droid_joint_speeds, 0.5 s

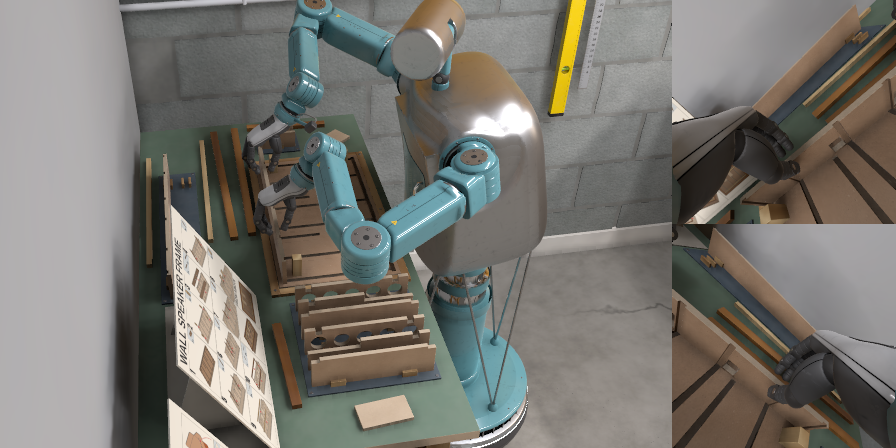R joints 124 42 -111 129 59 -74 94, 492 -141 77, 2 0 -100, 100 0 2, 19, tips 15 30 125, 21 64 126, 4 64 125. L joints 92 35 -76 126 49 -99 83, 492 102 80, 2 0 -100, -100 0 -2, 18, tips 15 -30 125, 22 -63 125, 4 -63 126. Torso joints 216. Base. Camera 631 1549 1197, -15 -78 -61, -98 18 1

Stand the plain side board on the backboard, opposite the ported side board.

[0.01, -0.18, 0.03, -0.73, 0.26, 0.26, -0.53, 0.80, 0.000, 0.000, 0.000, 0.000, 0.000, 0.000, 0.000, 0.000, 0.000, 0.17, -0.16, 0.10, -0.70, 0.12, 0.21, -0.49, 0.79, 0.000, 0.002, 0.000, -0.002, -0.002, 0.000, 0.000, -0.002, 0.000, -0.004, 0.000, 0.000, 0.000]
